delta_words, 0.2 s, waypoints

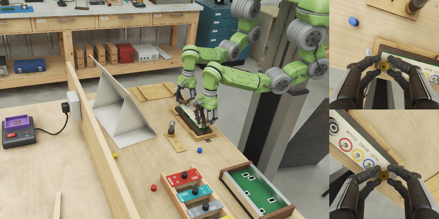R 164 767 1274, 0 100 0, -94 0 33, 13, tips 18 -14 147, 18 15 147, -18 15 147, -18 -15 147. L 245 767 1098, 0 100 0, -63 0 78, 14, tips 18 14 147, 18 -15 147, -18 -15 147, -18 15 146. Base. Camera 837, 4 54 84, 100 -8 0

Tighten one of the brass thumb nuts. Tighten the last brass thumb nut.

R right 0 close 8t500505500i500495500m500495500r500505500 L up 1 tipaway 0 close 10t500494500i500506500m500505500r500496500 B500500500
